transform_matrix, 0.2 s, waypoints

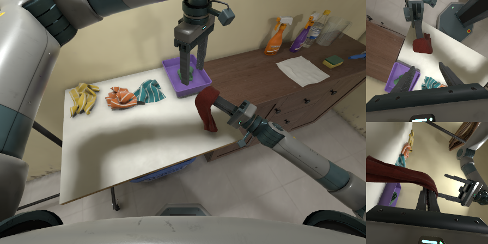R 541 -91 1004, 55 81 17, -24 -4 97, 4. L 561 -34 1088, 0 0 -100, -83 56 0, 80. Base. Head 0 56. Camera 126 -2 1444, 56 0 -83, 0 -100 0
right matrix: -0.796 -0.244 0.555 0.541 0.580 -0.039 0.814 -0.091 -0.177 0.969 0.173 1.004; gripper: 0.004
left matrix: -0.563 -0.827 -0.004 0.561 -0.827 0.563 -0.001 -0.034 0.003 0.002 -1.000 1.088; gripper: 0.080
base: 0.000 0.000 0.000
head: 0.000 0.977

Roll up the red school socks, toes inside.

right matrix: -0.797 -0.235 0.556 0.541 0.580 -0.040 0.814 -0.091 -0.168 0.971 0.168 1.004; gripper: 0.000
head: 0.001 0.977
